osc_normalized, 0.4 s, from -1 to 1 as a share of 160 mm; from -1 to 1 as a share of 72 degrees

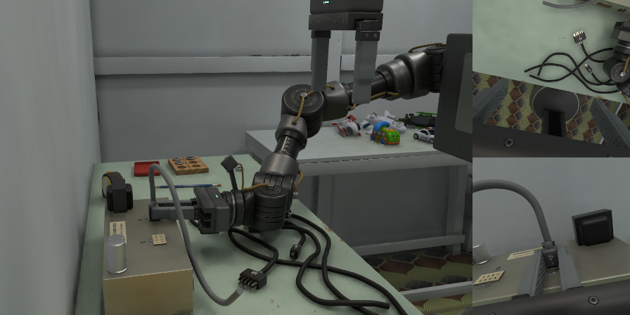R 799 -42 89, 100 0 6, 0 -100 0, 18. L 575 180 330, 0 0 -100, 0 -100 0, 110. Camera 861 731 402, -25 -93 -27, -97 26 1

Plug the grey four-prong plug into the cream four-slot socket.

[0.000, 0.000, 0.012, 0.001, -0.005, 0.000, 0.20, 0.000, 0.000, 0.000, 0.000, 0.000, 0.000, -1.00]
